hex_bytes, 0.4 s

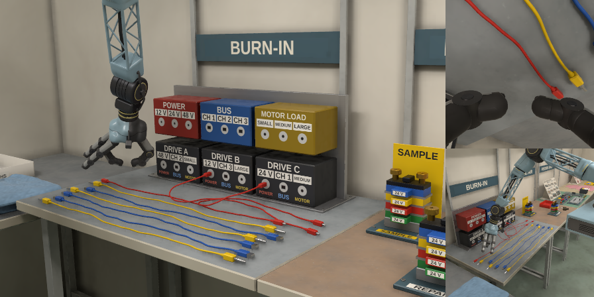R -313 404 1768, -14 91 38, -99 -9 -14, 23, tips 0 -24 158, 30 125 157, 0 22 160, -30 125 157. Camera 1330, -1 20 98, 100 3 0

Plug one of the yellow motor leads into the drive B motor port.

6DFB649566B3878556D92800800800800800800800800800800800800
